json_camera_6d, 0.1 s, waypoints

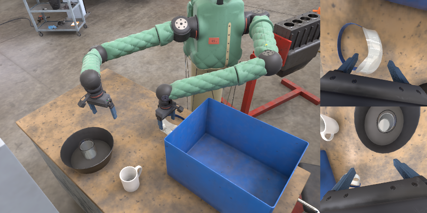R -269 34 1178, 14 72 68, -90 -19 38, 110. L 37 86 1311, 7 73 68, -69 53 -50, 85. Camera 1035, -7 -74 -67
{"right": {"position": [-0.269, 0.034, 1.178], "rotation": [-0.408, 0.666, -0.625, -0.903, -0.192, 0.384], "gripper": 0.110}, "left": {"position": [0.037, 0.086, 1.311], "rotation": [0.724, 0.429, -0.540, -0.686, 0.528, -0.501], "gripper": 0.085}}

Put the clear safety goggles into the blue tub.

{"right": {"position": [-0.269, 0.034, 1.178], "rotation": [-0.409, 0.663, -0.627, -0.903, -0.197, 0.381], "gripper": 0.110}, "left": {"position": [0.039, 0.098, 1.322], "rotation": [0.724, 0.429, -0.540, -0.686, 0.527, -0.501], "gripper": 0.085}}
